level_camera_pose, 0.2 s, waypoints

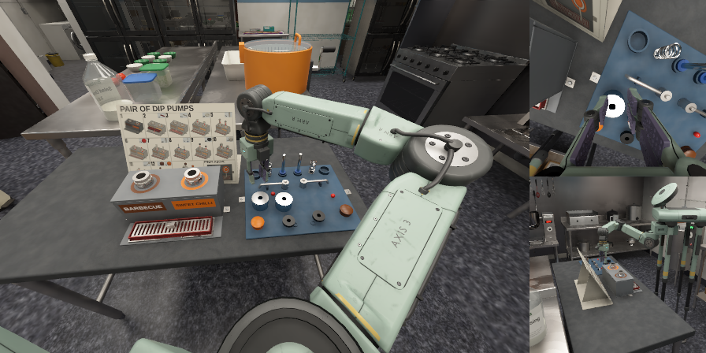R -23 425 446, 0 100 0, 86 0 51, 31. Base. Camera 1335, 0 69 72, 100 0 0
R494606362500600500586500551031 B500500500

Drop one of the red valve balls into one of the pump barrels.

R504613363500600500596500530031
